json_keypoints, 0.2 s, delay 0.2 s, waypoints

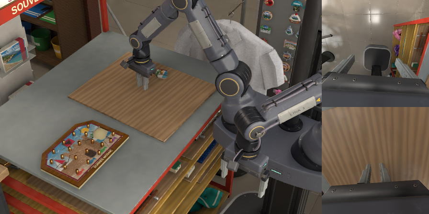R 100 -598 77, 0 0 -100, -7 -100 0, 23. L 441 65 236, 0 0 -100, 0 -100 0, 110. Base. Camera 1308 476 1281, -60 -49 -63, -62 78 -1
{"right": {"points": [100.1, -597.7, 197.0, 101.3, -576.8, 76.9, 98.4, -619.3, 77.0]}, "left": {"points": [441.1, 65.4, 355.9, 440.9, 0.5, 235.8, 440.9, 130.5, 236.0]}, "base": [0.0, 0.0, 0.000]}

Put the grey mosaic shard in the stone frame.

{"right": {"points": [0.2, -620.8, 195.9, 7.3, -601.5, 75.7, -6.5, -641.7, 76.0]}, "left": {"points": [440.8, 65.9, 355.8, 440.7, 1.0, 235.8, 440.7, 131.0, 235.9]}, "base": [0.3, 0.1, 0.001]}
